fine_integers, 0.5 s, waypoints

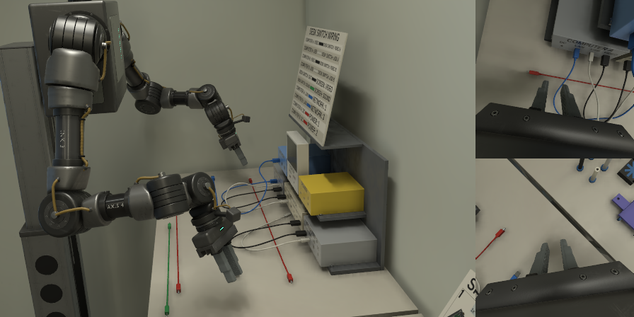R 374 -436 895, 36 -23 -91, -55 -84 0, 23. L 516 360 908, 42 -2 -91, -5 -100 0, 25. Base. Camera 269 -1473 1486, 12 95 -29, 99 -14 -5
37379,-43585,89541,28324,-8426,6297,2316,51561,36031,90844,30569,-783,6817,2478,0,0,0

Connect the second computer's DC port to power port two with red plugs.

37943,-43044,89517,28425,-8184,6309,2316,49794,38236,90854,30650,-276,6824,2478,261,-3,-252
